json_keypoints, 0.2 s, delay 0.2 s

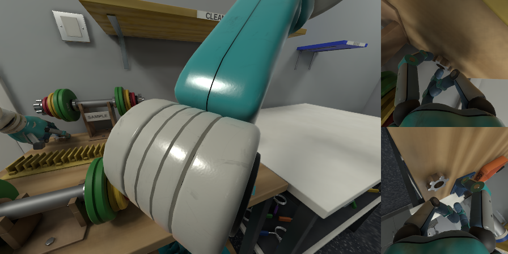R 343 -130 47, 53 -44 -72, 55 -46 69, 1, tips 0 24 85, 36 0 123, 0 38 123, -37 0 123. L 700 366 25, 70 -10 -71, -70 8 -71, 0, tips 0 -23 84, 36 0 123, 0 -12 124, -36 0 123. Base. Head -14 24. Camera 167 -23 253, 89 -22 -40, -25 -97 0
{"right": {"points": [279.3, -77.1, 133.8, 337.4, -125.4, 40.0, 348.9, -135.0, 54.3], "thumb": [0.0, 23.6, 84.9], "index": [36.4, 0.0, 123.3], "middle": [0.0, 37.8, 123.2], "ring": [-36.7, 0.0, 123.2]}, "left": {"points": [615.5, 377.5, 109.6, 692.6, 366.5, 17.7, 706.6, 364.8, 31.9], "thumb": [0.0, -23.0, 84.4], "index": [36.0, 0.0, 123.1], "middle": [0.0, -11.6, 123.8], "ring": [-36.3, 0.0, 122.6]}, "base": [0.0, 0.0, 0.000], "head": [-0.248, 0.415]}

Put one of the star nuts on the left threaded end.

{"right": {"points": [280.8, -79.4, 118.8, 339.2, -127.1, 24.9, 350.9, -136.7, 39.4], "thumb": [0.0, 23.9, 85.8], "index": [36.4, 0.0, 123.4], "middle": [0.0, 37.5, 123.2], "ring": [-36.1, 0.0, 122.5]}, "left": {"points": [628.5, 374.1, 104.8, 705.9, 366.0, 12.9, 720.0, 364.8, 27.1], "thumb": [0.0, -23.2, 84.7], "index": [36.1, 0.0, 122.7], "middle": [0.0, -9.8, 123.2], "ring": [-36.0, 0.0, 122.4]}}
